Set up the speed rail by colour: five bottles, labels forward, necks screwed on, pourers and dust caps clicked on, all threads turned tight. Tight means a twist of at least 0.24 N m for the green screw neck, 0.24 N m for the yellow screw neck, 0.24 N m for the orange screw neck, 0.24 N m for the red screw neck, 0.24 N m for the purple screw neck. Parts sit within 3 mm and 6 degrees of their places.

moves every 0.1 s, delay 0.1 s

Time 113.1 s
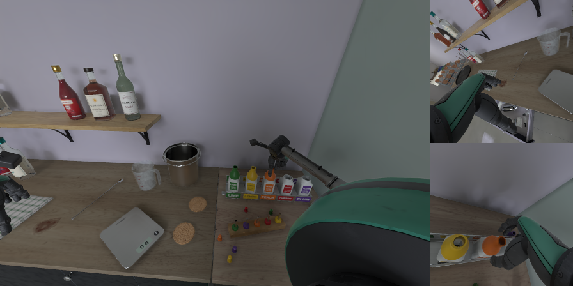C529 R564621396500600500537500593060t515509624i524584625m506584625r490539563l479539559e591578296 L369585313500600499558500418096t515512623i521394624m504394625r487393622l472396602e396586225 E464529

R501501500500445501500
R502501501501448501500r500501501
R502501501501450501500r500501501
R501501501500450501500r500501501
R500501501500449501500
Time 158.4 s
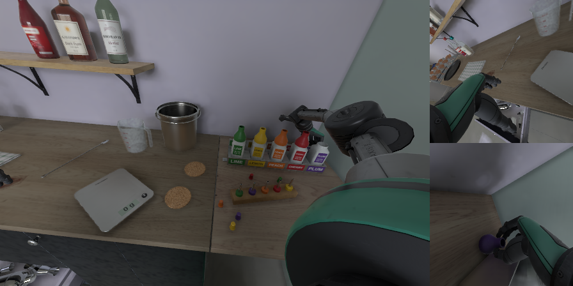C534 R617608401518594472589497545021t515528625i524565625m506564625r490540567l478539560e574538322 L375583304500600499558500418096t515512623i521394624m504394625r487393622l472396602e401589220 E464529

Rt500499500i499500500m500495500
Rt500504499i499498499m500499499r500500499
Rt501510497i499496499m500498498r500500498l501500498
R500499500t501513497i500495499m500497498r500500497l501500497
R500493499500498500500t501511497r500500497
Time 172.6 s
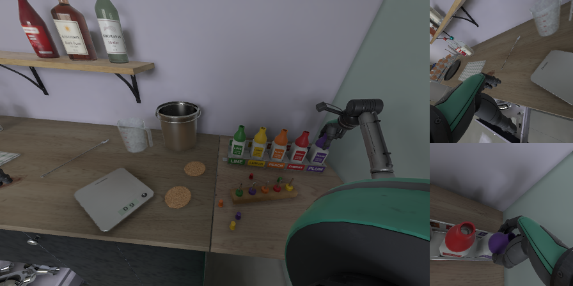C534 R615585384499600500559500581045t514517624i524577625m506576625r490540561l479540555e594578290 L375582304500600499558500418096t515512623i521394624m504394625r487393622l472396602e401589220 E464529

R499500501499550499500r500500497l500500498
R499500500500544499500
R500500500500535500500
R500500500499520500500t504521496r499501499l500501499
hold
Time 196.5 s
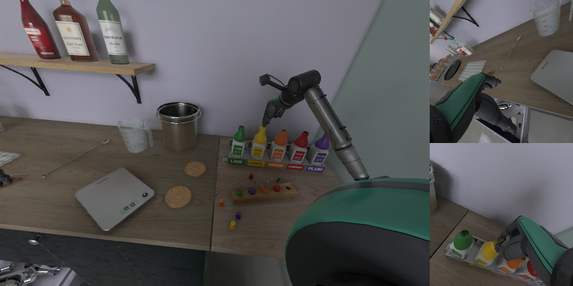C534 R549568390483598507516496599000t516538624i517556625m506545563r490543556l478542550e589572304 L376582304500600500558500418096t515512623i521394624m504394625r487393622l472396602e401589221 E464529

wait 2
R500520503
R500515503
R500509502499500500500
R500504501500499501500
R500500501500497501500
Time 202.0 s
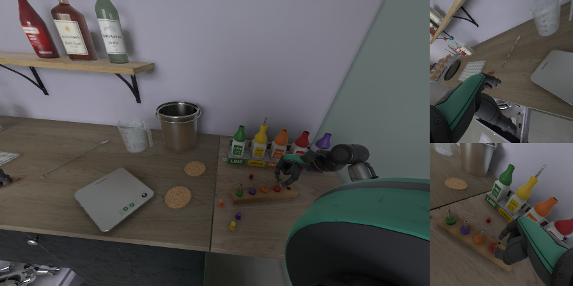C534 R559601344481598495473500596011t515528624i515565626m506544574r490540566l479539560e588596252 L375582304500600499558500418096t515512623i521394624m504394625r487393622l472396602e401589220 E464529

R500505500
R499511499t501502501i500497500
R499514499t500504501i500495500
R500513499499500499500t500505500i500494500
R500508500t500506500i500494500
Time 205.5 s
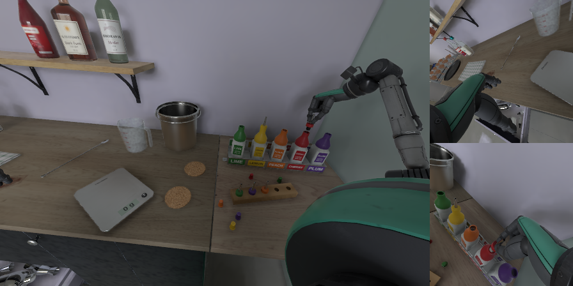C534 R593560386482598494473501596000t516537624i517555626m506545562r489543556l478541551e600557297 L375582304500600499558500418096t515512623i521394624m504394625r487393622l472396602e401589220 E464529

hold
R500501499502500500500
R500503498503500500500e502506495
R500505498504500500500e502509493
R500506498505500500500e501512492
R500507498
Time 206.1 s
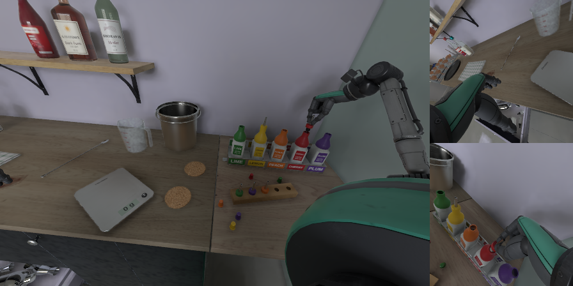C534 R593562386482598499473496596000t516537624i517555626m506545562r489543556l478541551e600561294 L375582304500600499558500418096t515512623i521394624m504394625r487393622l472396602e401589220 E464529

R500508499
R500512500
R500515500
R501517500499500500500
R502517500498500500500
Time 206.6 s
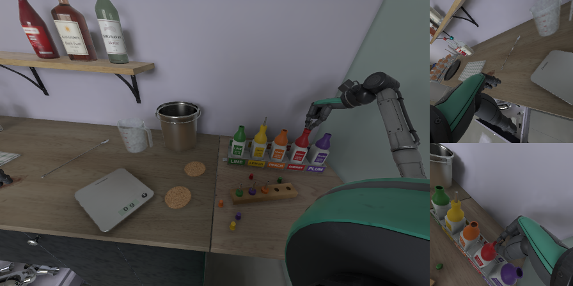C534 R593567386482598501473494596000t516537624i517555626m506545562r489543556l478541551e600565292 L375583304500600499558500418096t515512623i521394624m504394625r487393622l472396602e401589220 E464529

R502520501
R503522502497500500500t500511497i501487495
R503523502
hold
hold
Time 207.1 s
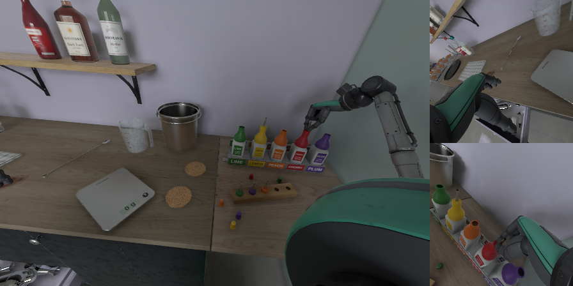C534 R594568387482598501472494596000t515538624i516556626m506545562r489543556l478541551e601565294 L376583304500600500558500418096t515512623i521394624m504394625r487393622l472396602e402589222 E464529

R504522503
R503518502
R502513502499500500500
R501507502
R501502501500499500500
R501500501500495500500
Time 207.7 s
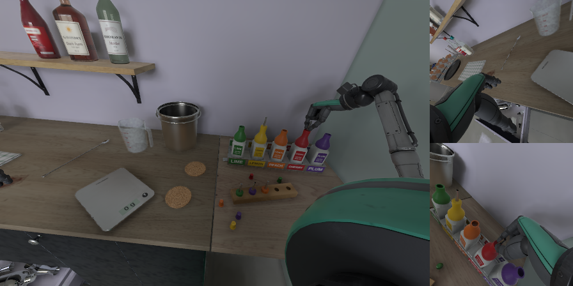C534 R593568386482598501472494596000t515538624i516555626m506545562r489543556l478541551e600565293 L375583304500600499558500418096t515512623i521394624m504394625r487393622l472396602e401589221 E464529

R501499500500492501500
R500498500500493501500
R500498500500495500500
R500498500500497500500
hold
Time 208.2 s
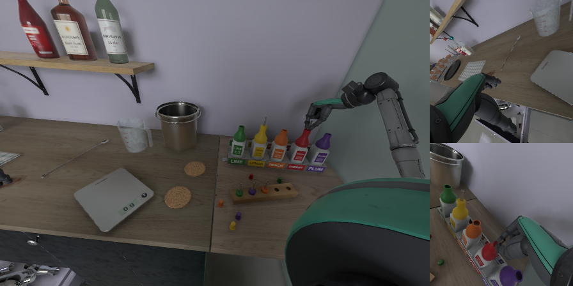C534 R593567386482598499463494593000t514537624i516555626m506545562r489543556l478541551e600563294 L375582304500600499558500418096t515512623i521394624m504394625r487393622l472396602e401589220 E464529

hold
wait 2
R500501500t502512496i502488496
R500502499t502509497i502491497
R500501499t501503499i501497499
Rt500499500i499500500
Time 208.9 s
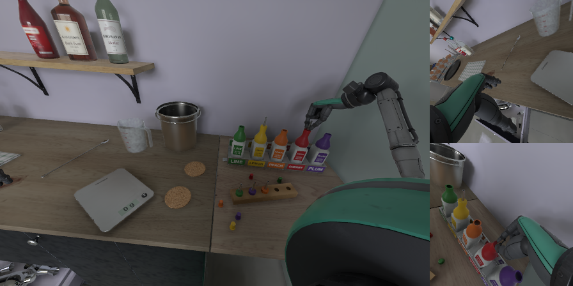C534 R593567385482598499462494592000t515537624i517556626m506545562r489543556l478541551e600563294 L375582304500600499558500418096t515512623i521394624m504394625r487393622l472396602e401589220 E464529

Rt499498500i499501500
Rt500498500i500501500
Rt500498500i500502499
R500498500t500495500i499506499m500500502r500499501l500499501
R500492500t500493500i499509500r501497503l501499504
R499485499500499500500i499507500m500499507r500498506l501499503
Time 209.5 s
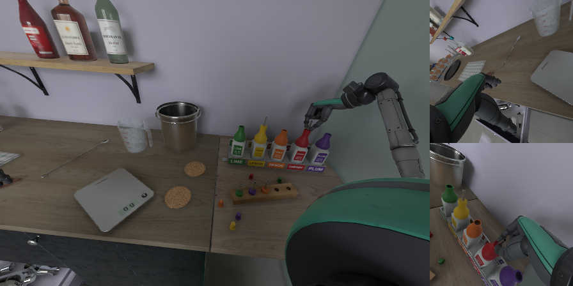C534 R593567385482598499462494592006t514532624i516561625m507545564r490542557l478541552e600562294 L375582304500600499558500418096t515512623i521394624m504394625r487393622l472396602e401589220 E464529

R496482497500498499500m500497506r500499504l501498503
R491485493500497499500m500499506r500500503l501498503
R480498486499496500500m500500505r500500502
R469511479499495500500r500500502e501520486
R462520473499494500500i500499500r500500502l500500502e501527480
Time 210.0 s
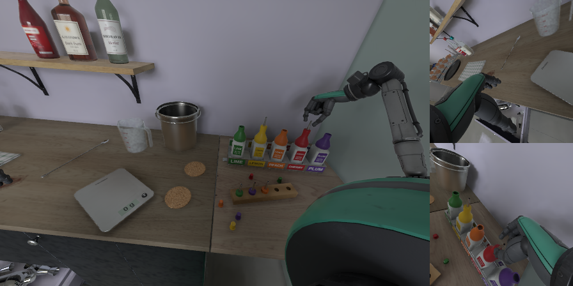C534 R587562381483598497458495590012t514528624i515566625m507543573r490540563l479538557e600564293 L375582304500600499558500418096t515512623i521394624m504394625r487393622l472396602e401589220 E464529

R458523470499493500500r500500502
R455524469498493501500r500500502
R455523469498493501500l500501501
R455523469498493500500
R455524469499493500500
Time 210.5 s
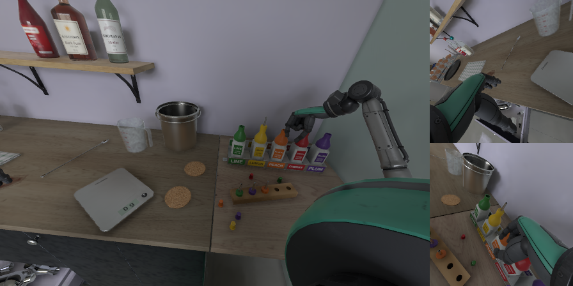C534 R565573366484598494448497585012t514528624i515566625m507543573r490540565l478539559e598578283 L375582304500600499558500418096t515512623i521394624m504394625r487393622l472396602e401589220 E464529

R455524469499493500500
R455523469498493501500e497514482
R455523469498493500500
R455523470499493500500
R456523470499493500500
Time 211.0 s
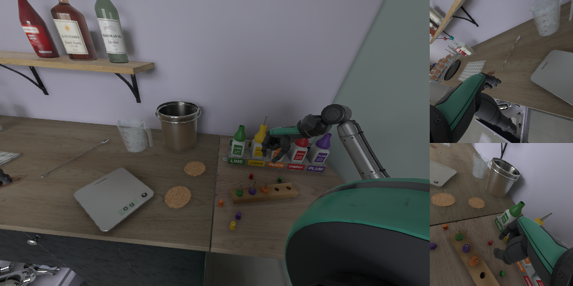C534 R542585350486598490438499578012t514528624i515566625m507543573r490540566l478539560e596586274 L376582304500600499558500418096t515512623i521394624m504394625r487393622l472396602e401589220 E464529

R458523470498493500500
R465523475499494501500
R474524482499495501500
R487523491499496500500
R496519497
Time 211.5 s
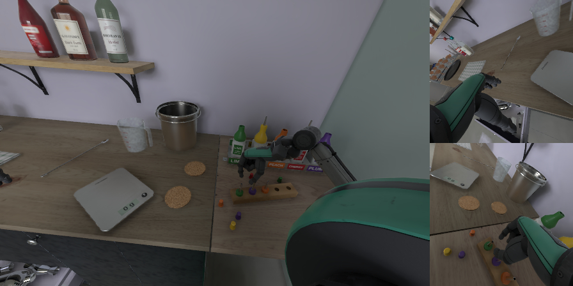C534 R524598337487598487430500571012t514528624i515566625m507543573r490540566l478539560e594589268 L376582304500600499558500418096t515512623i521394624m504394625r487393622l472396602e401589220 E464529

R500511500500499500500
hold
hold
hold
R499502500
R497505500
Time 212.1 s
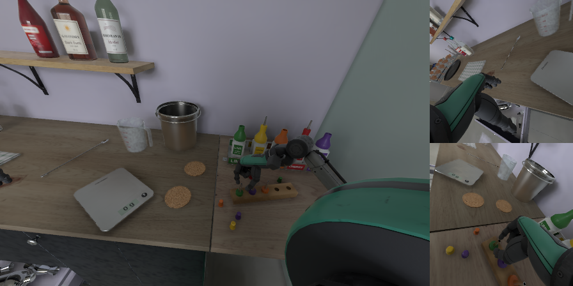C534 R524602337487598486428500570012t514528624i515566625m507543573r490540566l478539560e594589267 L376582304500600499558500418096t515512623i521394624m504394625r487393622l472396602e401589220 E464529

R497510500
R498513501t500503500i500497500
R499512500t501505500i501495500
R500508500t501505500i501495500
R500504500t500505500i500494500
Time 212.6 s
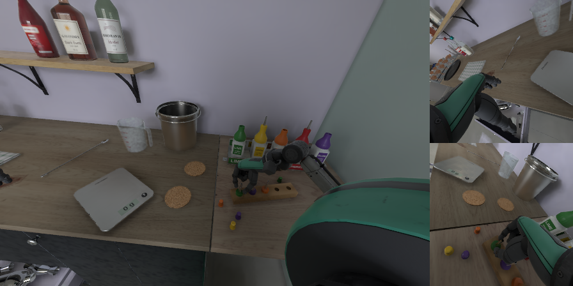C534 R523607337487598486428500570007t515531624i516562626m507543574r490540566l478539560e594590265 L376582304500600499558500418096t515512623i521394624m504394625r487393622l472396602e401589220 E464529

R500502500t500504500i500495500
Rt500504500i501494500
Rt500505500i501494500
Rt500503499i500496499
Rt501507497i501492496m500500499r500501499l501500499
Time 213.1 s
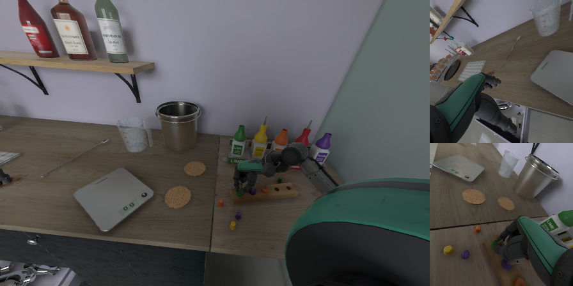C534 R523608337487598486428500570000t515535625i516557627m507543574r490540566l478539560e594590265 L376582304500600499558500418096t515512623i521394624m504394625r487393622l472396602e401589220 E464529

Rt501511496i502489495m500500497r500500497l501500497
R500499500i502488495r500500497
R500492500m500500497r500500497l501500497
R500484500m500500497r500500497
R500474501t501512496m500500497r500500497l500500498
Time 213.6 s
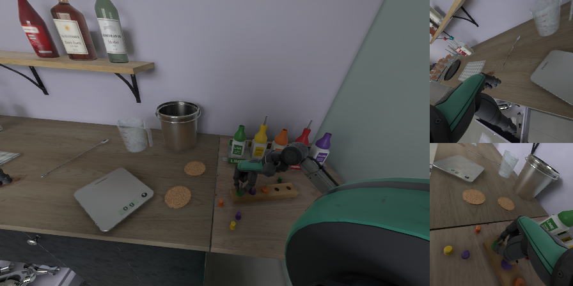C534 R523606337487598486428500570000t515535624i516557626m507543570r490540562l479539556e594590266 L376582304500600499558500418096t515512623i521394624m504394625r487393622l472396602e401589220 E464529

R500467505
R501464518m500500497r500501497l500500498
R502464532
R503464541500500501500m500500497l500501498
R504464544m500500497r499501498e503466543
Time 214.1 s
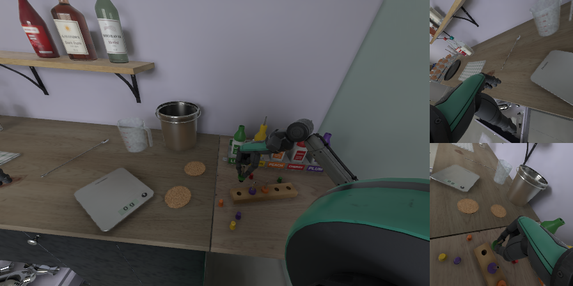C534 R523589346487598486428500570000t515535624i516557626m507544566r490541558l479539553e595582284 L376582304500600499558500418096t515512623i521394624m504394625r487393622l472396602e401589220 E464529

R504464545e503460540
R503463544m500501498r500501499l500501499
R502463545
R502464544
R502465543501500500500r499502499l500501499
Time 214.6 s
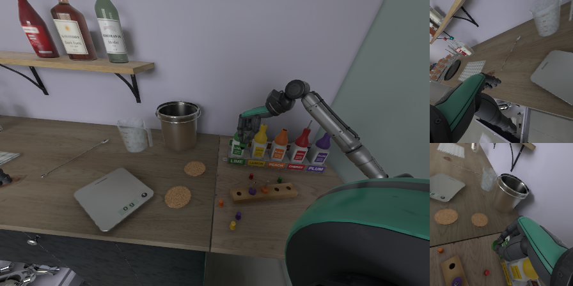C534 R525570370487598486428501570001t515535624i516557626m507545563r490542556l478541551e595557302 L376582304499600499558500418096t515512623i521394624m504394625r487393622l472396602e401589220 E464529

R504467541
R505470537e490415507
R504475532
R499491522
R499507513
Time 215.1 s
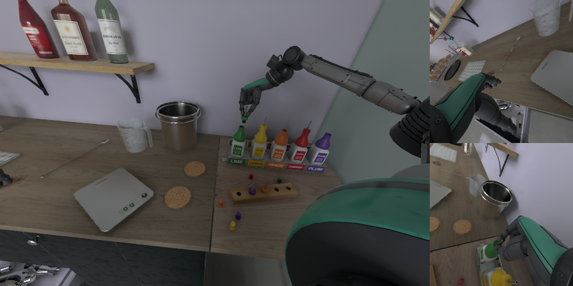C534 R527555389487598486428501570001t515535624i516557626m507545562r489543555l478542551e590522308 L375582304499600499558500418096t515512623i521394624m504394625r487393622l472396602e401589220 E464529

R500515506
R501513502
R500508499
hold
hold
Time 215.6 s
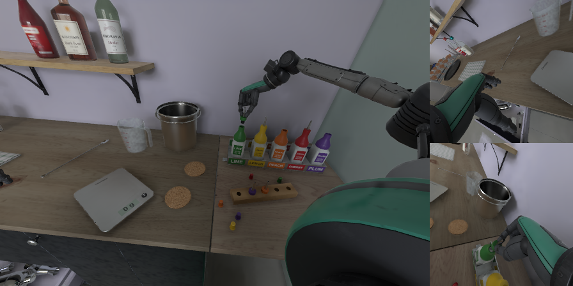C534 R527561391487598486428500570001t515535624i516557626m507545562r489543555l478542551e590524308 L375582304500600499558500418096t515512623i521394624m504394625r487393622l472396602e401589220 E464529

hold
R500503500501500500500
R500507500502500500500
R501510499502500500500
R500510499502500500500
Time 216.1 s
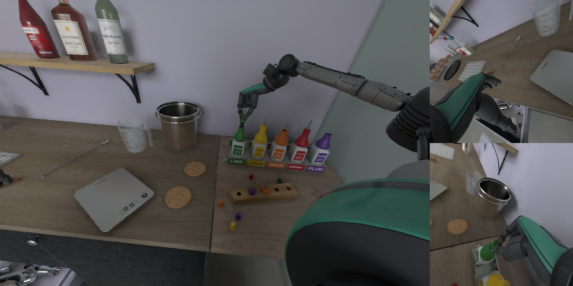C534 R527563391487598488428499570001t515535624i516557626m507545562r489543555l478542551e591526308 L375582304500600499558500418096t515512623i521394624m504394625r487393622l472396602e401589220 E464529

R500511500
R500513500
R501516500499500499500
R502517500
R502517500498500498500
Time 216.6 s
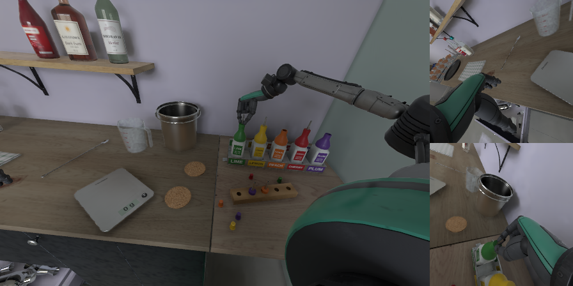C534 R527569391487599489428498570001t515535624i516557626m507545562r489543555l478542551e592528308 L375582304500600500558500418096t515512623i521394624m504394625r487393622l472396602e401589221 E464529

R503520501
hold
R503520501
hold
R503519501
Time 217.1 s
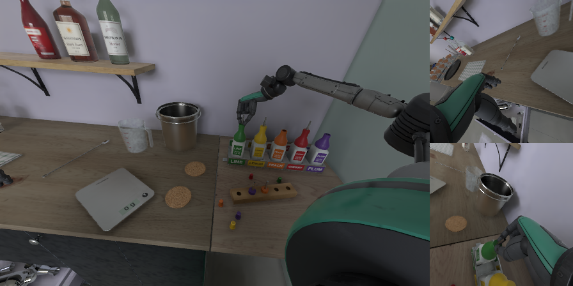C534 R527569392487599489428498570001t515535624i516557626m507545562r489543555l478542551e591528309 L375583304500600500558500418096t515512623i521394624m504394625r487393622l472396602e401589221 E464529

R502513500
R501507500499500499500
R500503500500499500500
R500498500500498501500
R499497500500494501500
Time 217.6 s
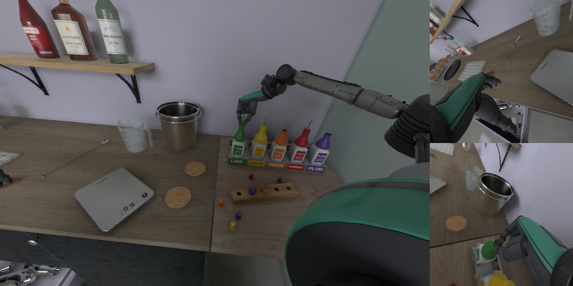C534 R527568391487599489428498569001t515535624i516557626m507545562r489543555l478542551e592528308 L375582304500600499558500418096t515512623i521394624m504394625r487393622l472396602e401589220 E464529

R499496500500491500500
R499496500501492500500
R500497499501494500500
R500499499500497500500
hold
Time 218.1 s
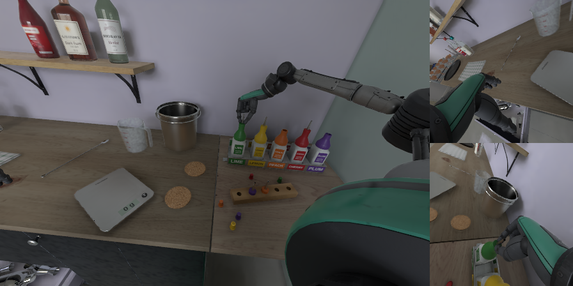C534 R527568391489599488420498560001t515535624i516557626m507545562r489543555l478542551e590526309 L375582304500600499558500418096t515512623i521394624m504394625r487393622l472396602e401589220 E464529

hold
R500499500
hold
R501501500
R501503500i502488496
R501503500t501507498i501493497m500500502r500499502l500499501
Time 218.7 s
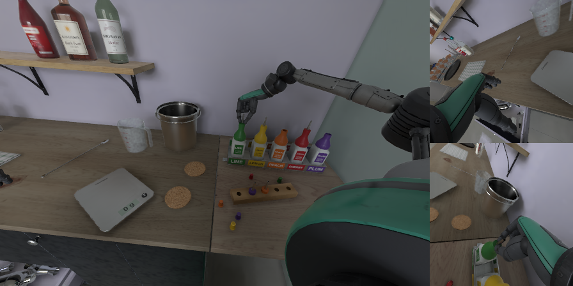C534 R527568391489599488420498560001t515535624i516557626m507545562r489543555l478542551e590526309 L375582304500600499558500418096t515512623i521394624m504394625r487393622l472396602e401589220 E464529

R501500500t501499499i500502499m499499507r501498506l501498505
Rt500493500i499508500m499499510r500499506l501499506
Rt500492500i499509500r500498507l501498507
Rt500494501m500500505r500499505
R500499500i500502500r500499503
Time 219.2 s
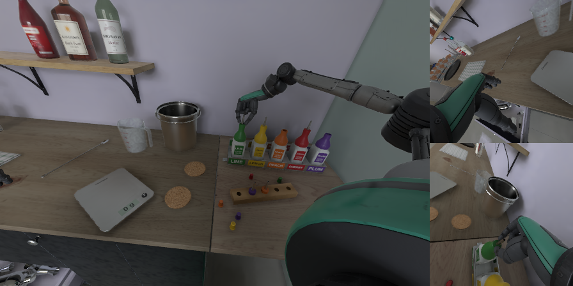C534 R527568391489599488420498560011t515529624i515565625m506544573r490541564l478539558e590526309 L375582304500600499558500418096t515512623i521394624m504394625r487393622l472396602e401589220 E464529

R500493500
R500485500500499500500r500500501
R500472499500498500500t500501500
R500466497499497500500
R503473491
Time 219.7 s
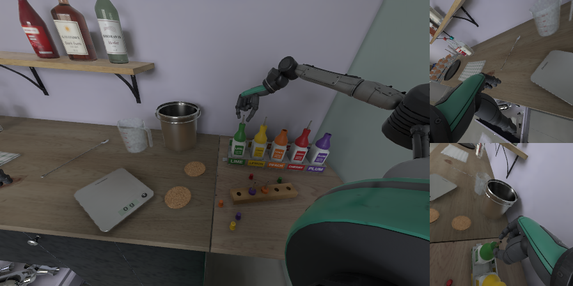C534 R527560391489599488419498559012t515528625i515566625m506543574r490540566l479539559e588522309 L375582304500600499558500418096t515512623i521394624m504394625r487393622l472396602e401589220 E464529

R507489483500498500500
R513508473499497500500
R514522466499496500500
R514531462499496500500e512590489
R514533460499496500500
